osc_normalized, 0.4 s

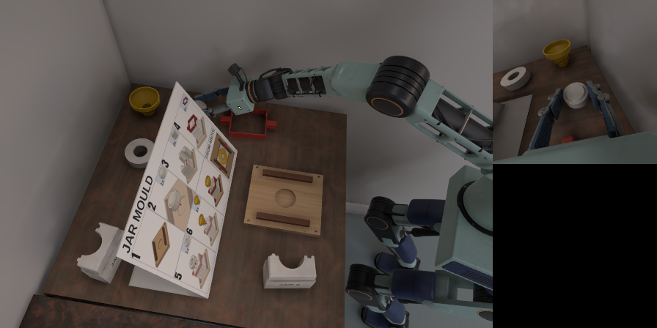R 846 -34 30, 82 23 -52, 26 -96 -1, 54. Base. Camera 453 578 893, 18 -48 -86, -91 -41 4

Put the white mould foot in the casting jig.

[-0.249, -0.002, 0.221, 0.000, -0.002, -0.044, 0.35, 0.000, 0.000, 0.000]
